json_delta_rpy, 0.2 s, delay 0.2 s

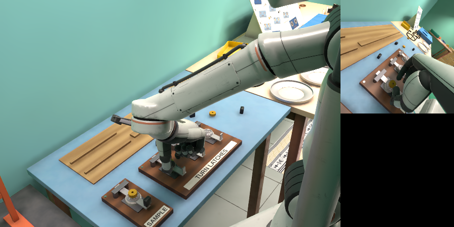R 387 176 42, 0 0 -100, 57 -82 0, 10, tips 22 43 155, 25 87 157, 9 62 105, -14 57 94, -30 55 85. Base. Camera -288 490 736, 75 -34 -57, -44 -90 -4

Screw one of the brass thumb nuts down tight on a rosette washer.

{"arm": {"position": {"x": 0.8, "y": 2.9, "z": -0.7}, "grip": 0.06, "thumb": {"thumb_x": 0.0, "thumb_y": 0.7, "thumb_z": -1.0}}}
